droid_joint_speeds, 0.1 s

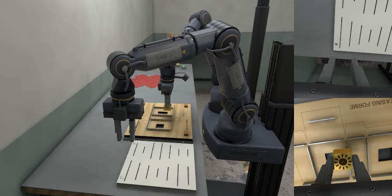R joints -38 34 6 102 -20 60 59, 361 39 65, -1 0 -100, 4 100 -1, 35. L joints 20 22 -10 67 -14 81 62, 452 499 151, 0 1 -100, -100 0 0, 30. Torso joints 458. Base. Camera 281 1065 512, 16 -91 -37, -99 -17 -3

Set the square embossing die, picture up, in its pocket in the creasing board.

[-0.24, 0.59, 0.05, -0.78, 0.02, 0.22, 0.07, 1.00, 0.00, 0.00, 0.00, 0.00, 0.00, 0.00, 0.00, 0.73, 0.000, 0.000, 0.000, 0.00]
